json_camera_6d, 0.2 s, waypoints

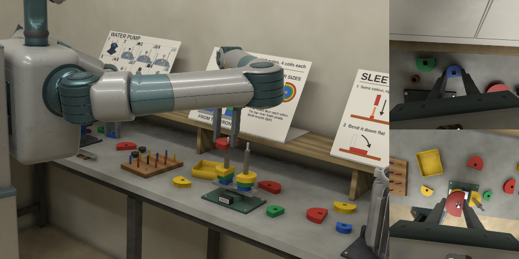R 95 35 1687, -5 96 29, 78 22 -58, 53. L -344 19 2266, -1 93 36, 89 17 -42, 43. Base. Camera 707, 5 -96 -29
{"right": {"position": [0.095, 0.035, 1.687], "rotation": [0.620, -0.200, 0.759, 0.783, 0.217, -0.582], "gripper": 0.053}, "left": {"position": [-0.344, 0.019, 2.266], "rotation": [0.454, -0.320, 0.832, 0.891, 0.170, -0.420], "gripper": 0.043}, "base": [0.000, 0.000, 0.000]}

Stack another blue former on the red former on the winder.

{"right": {"position": [0.093, 0.073, 1.699], "rotation": [0.624, -0.198, 0.756, 0.780, 0.212, -0.588], "gripper": 0.043}, "left": {"position": [-0.344, 0.020, 2.266], "rotation": [0.461, -0.326, 0.825, 0.887, 0.175, -0.427], "gripper": 0.033}, "base": [0.000, 0.001, -0.001]}
